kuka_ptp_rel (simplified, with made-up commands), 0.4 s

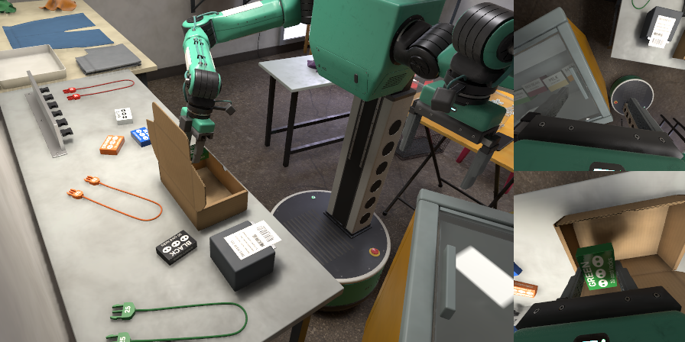R joints 76 21 -85 90 63 -84 67, 649 -34 116, 25 1 -97, -3 100 0, 54. L joints 151 81 -130 103 103 -108 21, 459 538 389, 0 0 -100, 0 -100 0, 110. Torso joints 659. Base. Camera 1004 778 744, -46 -64 -62, -83 55 5

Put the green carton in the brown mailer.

R: PTP_REL {A1 -0.13, A2 -1.02, A3 0.04, A4 -0.73, A5 -0.40, A6 -0.12, A7 0.78}
R: GRIP(52.0)
L: PTP_REL {A1 -0.02, A2 0.02, A3 -0.02, A4 -0.06, A5 -0.02, A6 0.02, A7 -0.08}
